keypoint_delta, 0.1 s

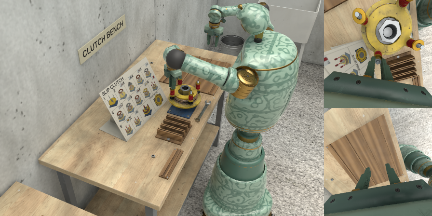R 317 1057 1946, 0 100 0, 81 0 -58, 43. L 52 1110 1560, 0 100 0, 52 0 -86, 17. Base. Camera 1273, 0 63 78, 100 1 0

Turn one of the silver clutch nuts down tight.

R500500500 L501500499491501514508501486 B500500500
